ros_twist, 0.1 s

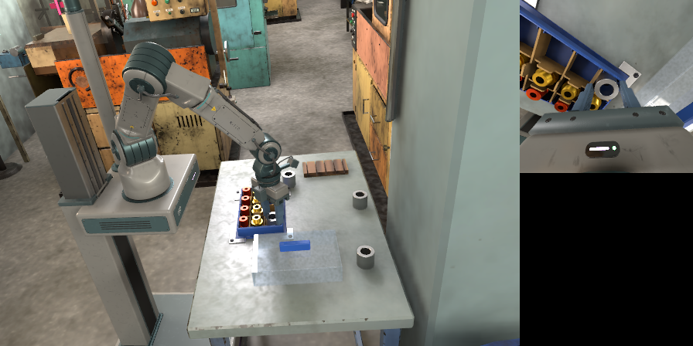R 464 -106 49, 0 0 -100, 69 -72 0, 49. Base. Camera 598 -1079 796, -14 84 -52, 99 9 -11

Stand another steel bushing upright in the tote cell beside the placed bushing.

twist: {linear: {x: 0.003, y: 0.000, z: 0.025}, angular: {x: 0.00, y: 0.00, z: 0.00}}
gripper: {position: 0.059}
cmd_vel: {linear: {x: 0.000, y: 0.000}, angular: {z: 0.00}}
